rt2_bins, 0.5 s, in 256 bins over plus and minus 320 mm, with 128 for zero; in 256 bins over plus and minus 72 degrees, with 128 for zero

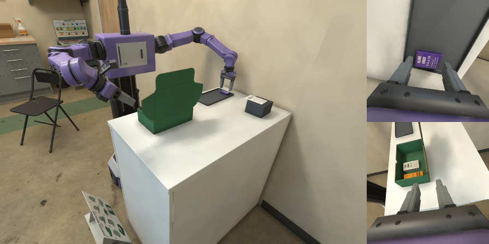R 643 -263 1117, 0 76 -65, 100 0 0, 36. L 489 529 951, 0 0 -100, -99 -15 0, 65. Base. Camera 1309 -523 1442, -66 54 -52, 61 79 4

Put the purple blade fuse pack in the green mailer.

0 128 128 128 128 128 128 156 128 128 120 128 128 128 54 128 128 128
